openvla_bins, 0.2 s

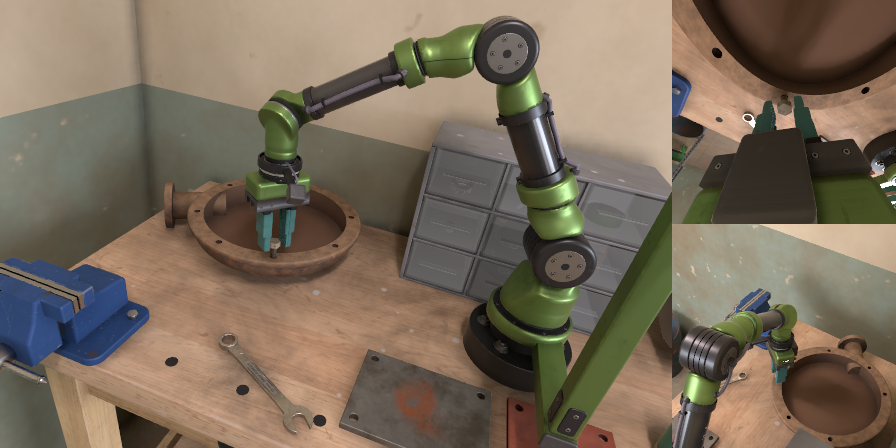R -106 27 768, -13 86 50, 84 -17 52, 29. Camera 542, 13 -86 -50

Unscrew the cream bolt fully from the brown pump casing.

128 128 128 116 205 173 78
